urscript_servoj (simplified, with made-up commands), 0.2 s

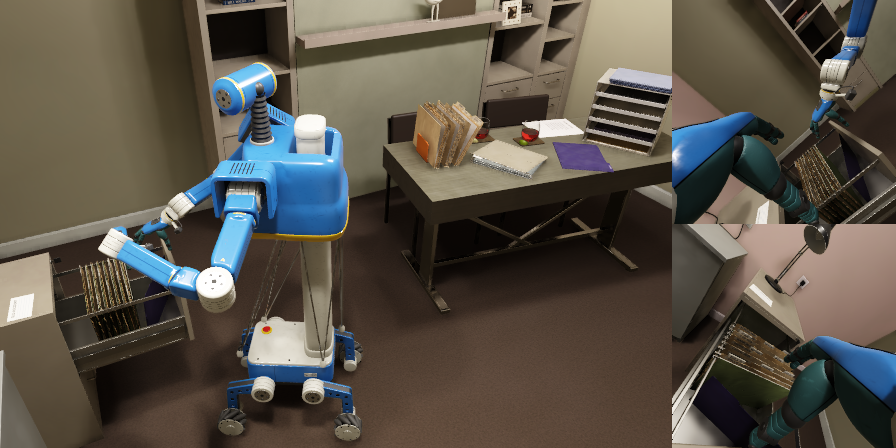R joints 34 28 -60 113 1 -84 65, 508 -9 424, 16 -5 -99, 98 13 15, 96, tips 16 -12 123, 21 106 124, 4 106 125. L joints 0 70 5 117 112 -57 -45, 468 271 612, 18 -33 -93, -45 81 -37, 96, tips 15 12 123, 21 -106 124, 4 -106 125. Torso joints 607. Base. Camera -279 1597 1629, 5 -83 -56, -100 -5 -1
right: servoj([0.5989, 0.4922, -1.0515, 1.9708, 0.0137, -1.4740, 1.1343])
right: rq_move(0)
right: set_thumb([0.016, -0.012, 0.123])
right: set_index([0.021, 0.106, 0.124])
right: set_middle([0.004, 0.106, 0.125])
left: servoj([0.0011, 1.2197, 0.0869, 2.0377, 1.9572, -0.9945, -0.7803])
left: rq_move(0)
left: set_thumb([0.015, 0.012, 0.123])
left: set_index([0.021, -0.106, 0.124])
left: set_middle([0.004, -0.106, 0.125])
set_torso([0.607])
set_base([0.000, 0.000, 0.0000])

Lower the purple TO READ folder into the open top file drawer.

halt
